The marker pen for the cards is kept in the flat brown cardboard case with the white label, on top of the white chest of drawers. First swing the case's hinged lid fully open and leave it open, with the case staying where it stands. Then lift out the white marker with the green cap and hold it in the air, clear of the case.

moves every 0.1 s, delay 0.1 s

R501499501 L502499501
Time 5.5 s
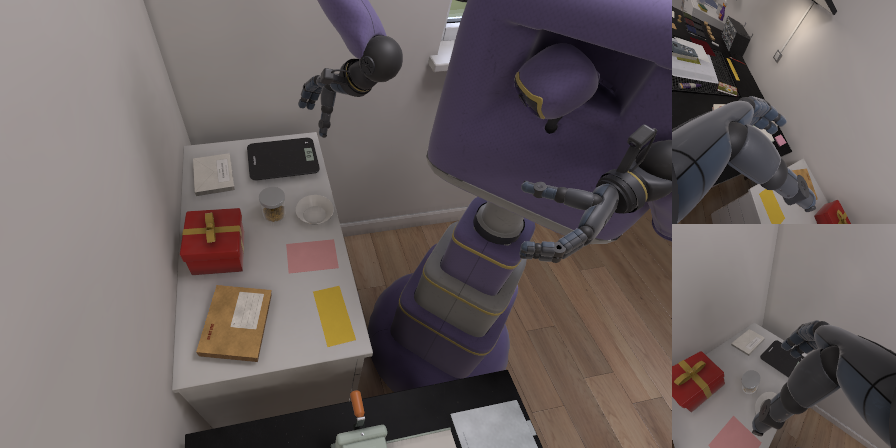C553 R495630420465592483464504593083t517489604i526592607m507592607e487549454 L575613340407528524517475595083t517511604i526408607m507408607e675646366

Rt509506502i500503499m500503499
R502498500t536528499i500511497m500511497
R502498500t551554486i500527488m500527488 L501499500
Rt541574469i500528486m500528486
Rt504577459i500523485m500523485
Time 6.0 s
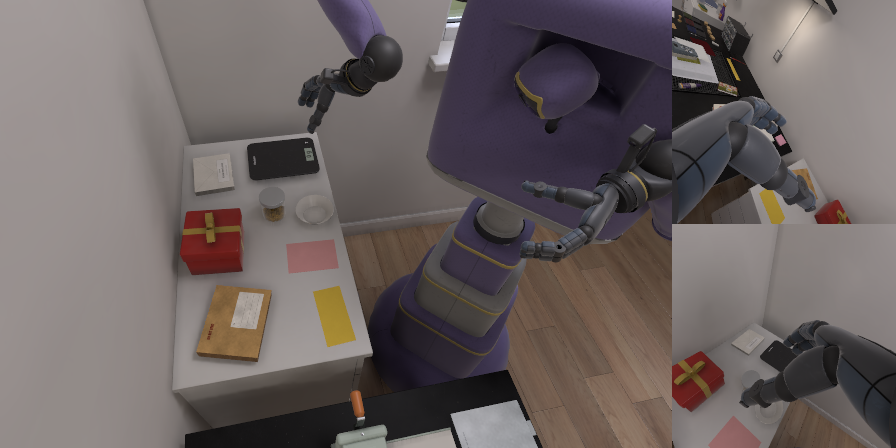C553 R495630420465592483464504593077t549511605i526603603m507603603e487549454 L575613341407528524517475595083t517511604i526408607m507408607e675646366

Rt484554469i500512490m500512490
Ri500508493m500508493
Ri500505495m500505495
Ri500504496m500504496
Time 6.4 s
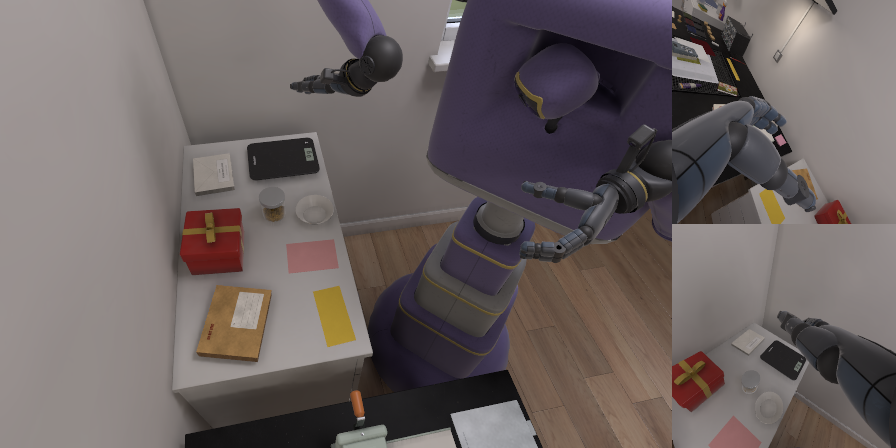C553 R495630420465592483464504593025t557585564i526626588m507626588e487549454 L575613340407528524517475595083t517511604i526408607m507408607e675646366

Lt509494502i500497499m500497499
Lt536472499i500489497m500489497
Ri500501499m500501499 Lt551446486i500473488m500473488
Lt541426469i500472486m500472486
